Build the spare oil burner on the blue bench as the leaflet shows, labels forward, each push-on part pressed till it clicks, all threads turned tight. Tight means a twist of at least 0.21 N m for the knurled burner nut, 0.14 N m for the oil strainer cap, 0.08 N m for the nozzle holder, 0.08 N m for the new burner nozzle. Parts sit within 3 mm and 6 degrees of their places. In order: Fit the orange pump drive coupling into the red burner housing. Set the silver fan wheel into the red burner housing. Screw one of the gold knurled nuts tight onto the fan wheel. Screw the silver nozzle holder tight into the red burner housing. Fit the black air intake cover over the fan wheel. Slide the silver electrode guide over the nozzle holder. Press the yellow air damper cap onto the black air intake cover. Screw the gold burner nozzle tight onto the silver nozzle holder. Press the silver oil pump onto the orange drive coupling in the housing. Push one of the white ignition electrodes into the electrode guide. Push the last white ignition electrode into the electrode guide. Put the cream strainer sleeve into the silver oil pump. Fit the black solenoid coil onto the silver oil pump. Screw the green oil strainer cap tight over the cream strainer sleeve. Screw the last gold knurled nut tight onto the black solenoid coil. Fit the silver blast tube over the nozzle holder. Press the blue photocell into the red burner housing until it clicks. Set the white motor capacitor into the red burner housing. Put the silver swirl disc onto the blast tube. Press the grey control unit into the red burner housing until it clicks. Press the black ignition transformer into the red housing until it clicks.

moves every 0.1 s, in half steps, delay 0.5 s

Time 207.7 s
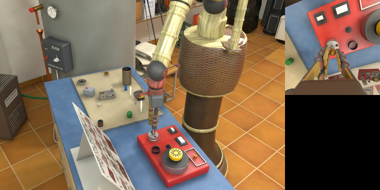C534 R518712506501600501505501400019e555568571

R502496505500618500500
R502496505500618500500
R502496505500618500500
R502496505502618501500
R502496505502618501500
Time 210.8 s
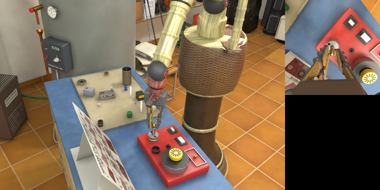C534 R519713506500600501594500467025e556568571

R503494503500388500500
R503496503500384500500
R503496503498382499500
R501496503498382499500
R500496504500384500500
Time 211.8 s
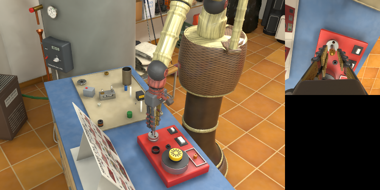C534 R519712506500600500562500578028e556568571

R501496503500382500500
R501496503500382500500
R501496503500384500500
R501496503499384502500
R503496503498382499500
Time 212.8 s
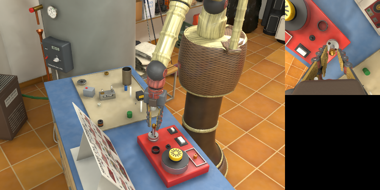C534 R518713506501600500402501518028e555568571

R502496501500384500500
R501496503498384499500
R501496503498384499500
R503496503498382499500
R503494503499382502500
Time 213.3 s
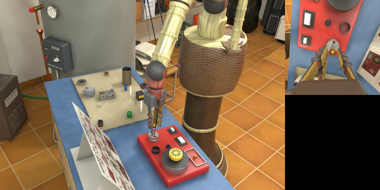C534 R518713506501600501434502425028e555569571

R503494503499390502500
R504496502500430500500
R503498503500472500500
hold
R501496503500500500482
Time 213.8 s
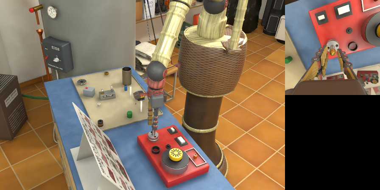C534 R518713506501600501531501405028e555569571

Re492504488
hold
hold
hold
hold
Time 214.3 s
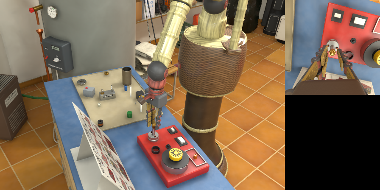C534 R518713506500600501567501426028e556569571

hold
hold
hold
hold
R503494503500508500500
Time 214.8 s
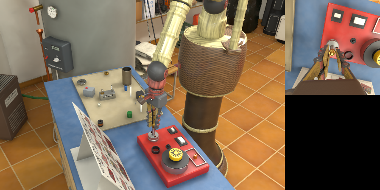C534 R519713506500600501567501426019e556568570

R500494504500546500500
R500496504500588500500
R500496504500612500500
R500496504500618500500
R502496505500618500500
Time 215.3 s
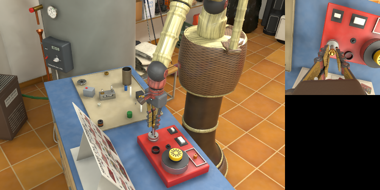C534 R519713506500600501567501425018e556568570

R502496505500618500500
R502496505502618501500
R502496505502618501500
R502496505502618501500
R502496505500618500500
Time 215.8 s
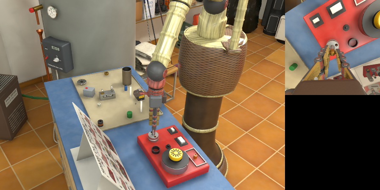C534 R518713506501600501491501400018e555568570

R502496505500618500500
R502496505502618501500
R502496505502618501500
R503496503500618500500
R503496503500618500500
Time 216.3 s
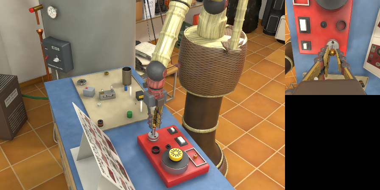C534 R518713506501600500410501457018e555568571

R503496503500618500500
R503496503500618500500
R503496503500618500500
R503496503500616500500
R503496503500616500500
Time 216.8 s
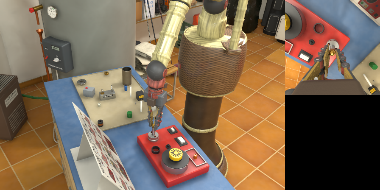C534 R518713506501600500417501556018e555568571

R503496503500618500500
R503496503500618500500
R503496503501618498500
R503496503501616498500
R501496503500604500500
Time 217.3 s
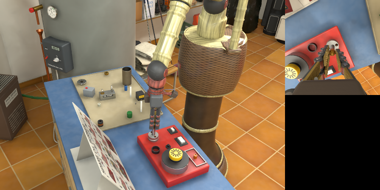C534 R518713506500600499505501600018e556568571

R503496503500588500500
R503496503500564500500
R501496503500542500500
R502496505500524500500
hold
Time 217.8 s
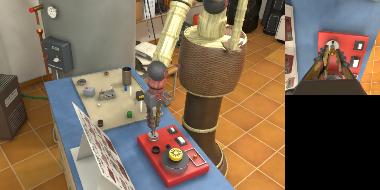C534 R519713506500600500587500549019e556568571

hold
R503496503499502502510
Re494508484
hold
hold
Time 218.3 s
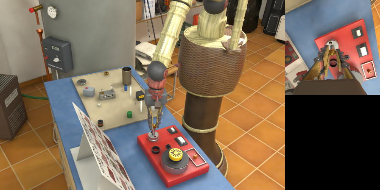C534 R519713506500600501600500510018e556568571

hold
hold
hold
hold
hold
hold
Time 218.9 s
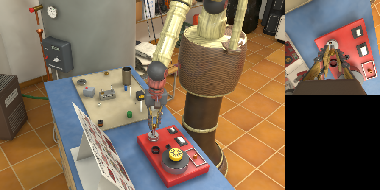C534 R519713506500600500600500509020e556568570

R501476503
R500458504
R492450514500498500500
R484460532
R465470557501498498500
R452480577500496500540
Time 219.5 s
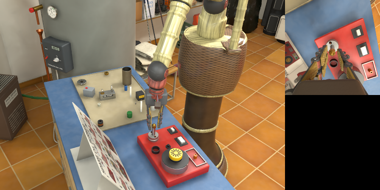C534 R519713506500600500600500509028e556568570

R441490592500494500540
R439494596500492500540
R439496596500492500540
R441500597502494501540
R439502596502494501540
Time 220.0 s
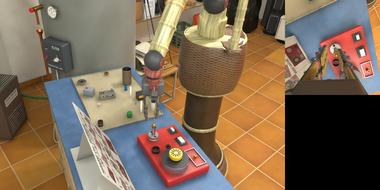C534 R513704513500600500600500510028e555560576

R439504596502494501540
R439506596502494501540
R439506596502492501537
R439506596500492500500
R439506596500494500500
